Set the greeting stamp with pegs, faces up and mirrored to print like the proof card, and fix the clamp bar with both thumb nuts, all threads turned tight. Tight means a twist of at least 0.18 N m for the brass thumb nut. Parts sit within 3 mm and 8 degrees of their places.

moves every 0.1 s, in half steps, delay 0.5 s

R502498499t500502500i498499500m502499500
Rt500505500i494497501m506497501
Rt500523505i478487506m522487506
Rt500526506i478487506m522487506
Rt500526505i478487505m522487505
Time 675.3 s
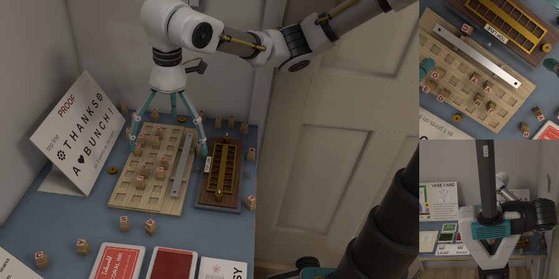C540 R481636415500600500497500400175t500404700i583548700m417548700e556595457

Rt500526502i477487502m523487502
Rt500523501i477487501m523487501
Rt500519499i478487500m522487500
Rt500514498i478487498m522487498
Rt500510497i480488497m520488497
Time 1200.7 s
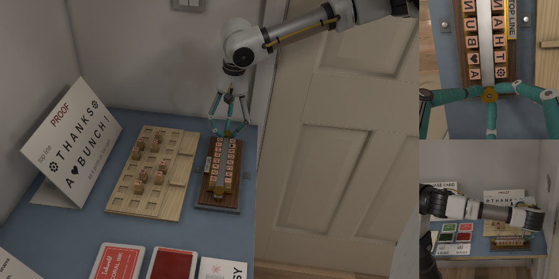C540 R519659450500600500427500569019t500485698i516506699m490511698e601548429

Ri469495488m513473490
hold
Ri469496489m512471490
hold
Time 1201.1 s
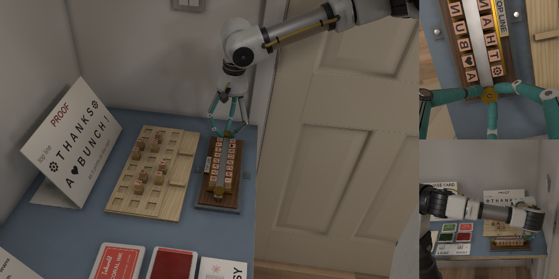C540 R519659450500600500437500578019t500484698i515506699m491512698e601548429

Rt500510497i484497495m508489496
Rt500501500i500499500m500501500
Rt500499500i501500500m499500500
Rt500498500i501501500m498500500
R500496497t500498500i501501500m498499500
Rt500498500i502502500m498500500
Rt500496500i503502500m496500500
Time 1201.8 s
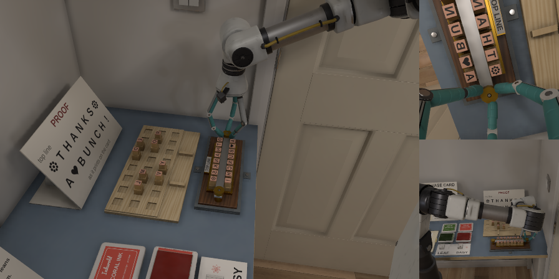C540 R519659450501600500439500580020t500484699i516506699m491513698e600548429

Rt500498500
Ri502501500
Rt500499500i501502500m496500500
Ri501502500m496499500
Ri500502500m496498500
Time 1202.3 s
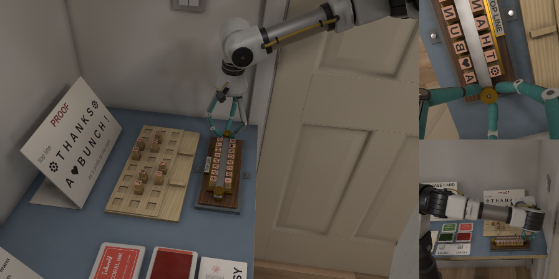C540 R519659450500600500440500580026t500480699i518508699m488514699e600548429

Ri500502500
Rm498499500
Rt500499501m499500501
hold
R500494497500492500500
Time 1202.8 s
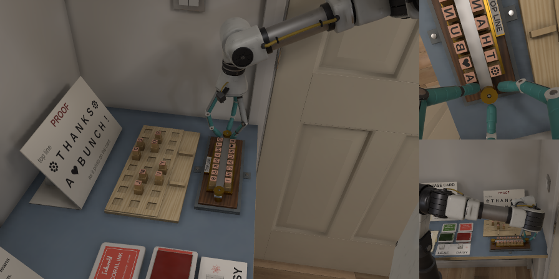C540 R519659450500600500440500580033t500477699i521510699m482514699e600548428

R500490497500476500500
R500482497500462500500
R502472496500456500500
R502464496500462500500
R502460496500472500500
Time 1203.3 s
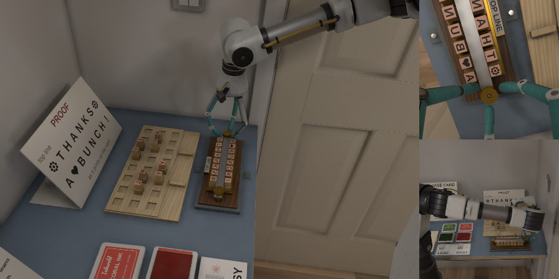C540 R519659450500600500439500580035t500476700i521512699m480512700e600548429

R500466497500484500500
R500478497
R500488497
hold
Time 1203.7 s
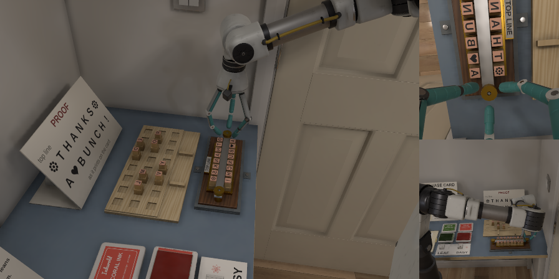C540 R519655450500600501423500563035t500476700i521512699m480512700e602546429

hold
hold
R502474493t500495500i505503501m495502500
R504450486t500489500i509505501m490505500
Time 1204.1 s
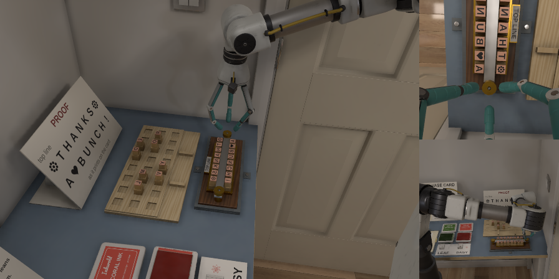C540 R519651450500600500418500558035t500476700i521512699m480512700e603545429

R510426465t500485500i514508500m486508500
R516420442t500487500i512507500m488507500
R521424417
R525434400i503502500
R529444392
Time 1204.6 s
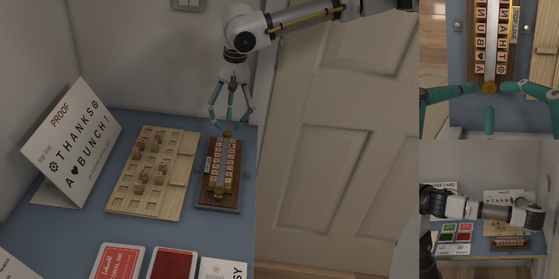C540 R519648449500600500418500558045t500471700i525514700m475514700e604544428

R529448395
R525456408
R517464428
R512478456
